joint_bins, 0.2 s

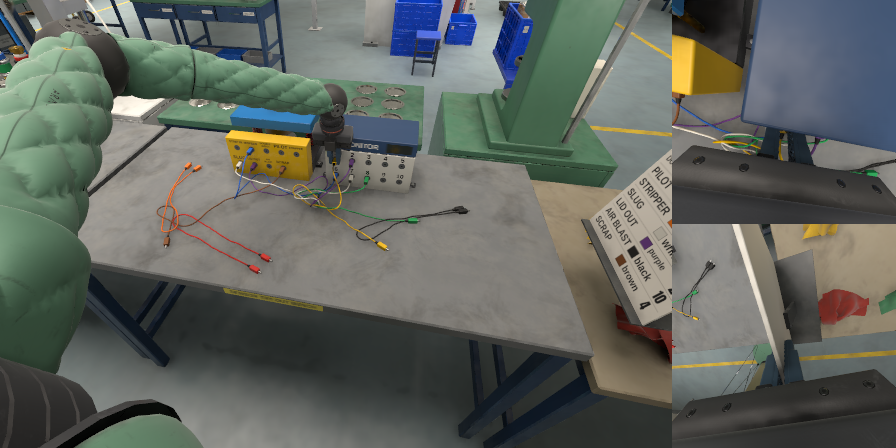R joints 107 66 -98 95 -72 92 22, 773 -479 380, -3 20 -98, 13 -97 -20, 4. L joints 98 41 -118 84 88 -60 52, 932 311 116, 21 3 -98, 13 -99 0, 12. Torso joints 770. Base. Head 19 45. Camera 141 24 672, 67 24 -71, 33 -94 0

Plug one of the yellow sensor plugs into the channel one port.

128 128 128 128 128 128 128 0 128 128 128 127 128 128 127 6 128 128 128 128 128 128
